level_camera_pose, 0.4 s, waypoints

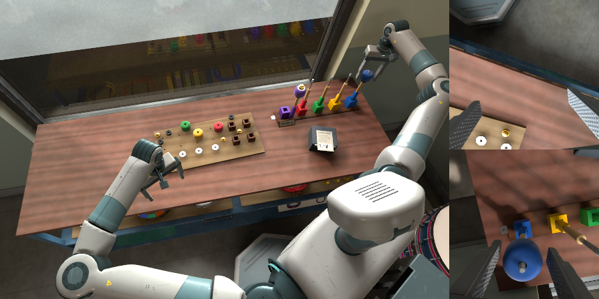R 684 949 939, 0 100 0, -99 0 15, 68. L -230 924 364, 0 100 0, -77 0 -63, 128. Base. Camera 1176, -1 87 49, 100 1 0
R671737485500600500401500515068 L442731341500600500423500437128 B500500500

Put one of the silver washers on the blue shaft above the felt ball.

R656738468500600500401500514050 L443731341500600500423500437128
